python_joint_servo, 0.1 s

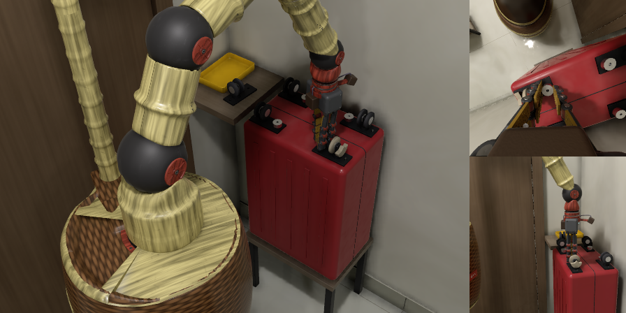R joints -26 27 39 84 1 30 -161, 550 250 41, 0 1 -100, -10 100 1, 24. Torso joints 274. Camera -135 -844 1206, 26 67 -69, 91 -41 -5
arm.servo_j([-0.446, 0.477, 0.673, 1.460, 0.010, 0.522, -2.803])
arm.gripper.move(0.024)
torso.move(0.274)

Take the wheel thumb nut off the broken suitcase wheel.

arm.servo_j([-0.452, 0.458, 0.667, 1.471, 0.008, 0.537, -2.743])
arm.gripper.move(0.000)
